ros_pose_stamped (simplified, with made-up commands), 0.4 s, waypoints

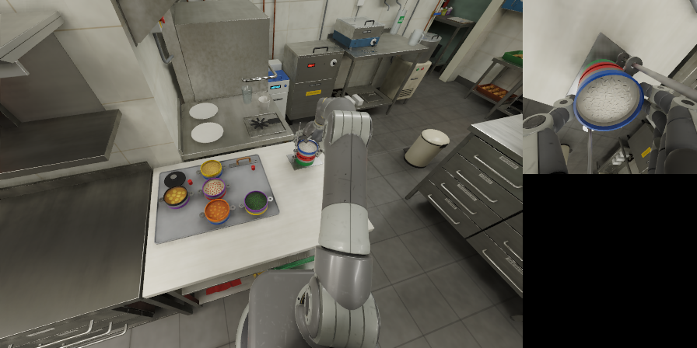R 823 -110 951, 22 8 -97, 67 71 21, 104, tips 0 -66 176, 30 55 178, 0 61 178, -30 103 174. Base. Camera 18 156 1688, 64 -1 -77, -1 -100 0
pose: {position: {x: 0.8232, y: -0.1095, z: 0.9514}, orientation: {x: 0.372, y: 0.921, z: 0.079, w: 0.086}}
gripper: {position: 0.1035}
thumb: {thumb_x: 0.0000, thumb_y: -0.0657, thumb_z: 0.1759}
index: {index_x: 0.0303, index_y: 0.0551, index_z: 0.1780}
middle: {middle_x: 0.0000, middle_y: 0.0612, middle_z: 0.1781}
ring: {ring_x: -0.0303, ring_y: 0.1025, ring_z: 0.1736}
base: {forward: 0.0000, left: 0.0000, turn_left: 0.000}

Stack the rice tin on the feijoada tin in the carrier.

pose: {position: {x: 0.8227, y: -0.1094, z: 0.9444}, orientation: {x: 0.372, y: 0.921, z: 0.079, w: 0.086}}
gripper: {position: 0.0886}
thumb: {thumb_x: 0.0000, thumb_y: -0.0296, thumb_z: 0.1729}
index: {index_x: 0.0303, index_y: 0.0270, index_z: 0.1749}
middle: {middle_x: 0.0000, middle_y: 0.0340, middle_z: 0.1762}
ring: {ring_x: -0.0303, ring_y: 0.1085, ring_z: 0.1692}
base: {forward: 0.0002, left: 0.0000, turn_left: 0.000}
